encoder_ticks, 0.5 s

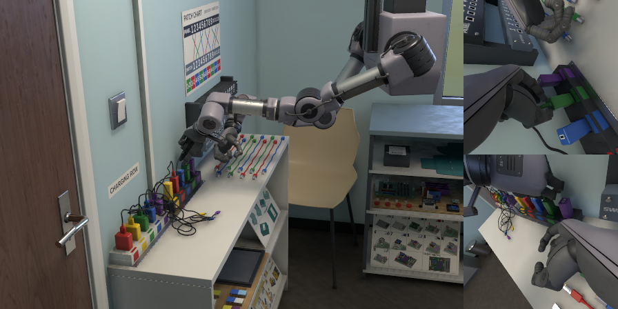R joints 28 -9 79 39 -84 25, 576 -13 91, -35 79 -51, 92 19 -35, 10, tips 16 29 109, 22 64 109, 5 43 74, -11 40 66, -27 38 59. L joints 56 -16 39 21 -61 -104, 747 19 108, 62 6 -78, 8 99 14, 19, tips 20 -29 124, 22 -60 124, 5 -66 125, -11 -32 66, -26 -32 61. Torso joints 457. Base. Camera 672 1863 785, -5 -94 -34, -100 6 -3
2369,1941,2945,2488,1088,2336,10,16,29,109,22,64,109,5,43,74,-11,40,66,-27,38,59,2681,1864,2487,2282,1354,866,19,20,-29,124,22,-60,124,5,-66,125,-11,-32,66,-26,-32,61,457,0,0,2048

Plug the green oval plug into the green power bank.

2369,1941,2946,2488,1087,2336,10,16,29,108,22,64,109,5,43,74,-11,40,65,-27,38,59,2679,1865,2487,2281,1355,865,23,21,-29,124,22,-67,125,5,-66,125,-11,-33,67,-26,-33,60,457,0,0,2048
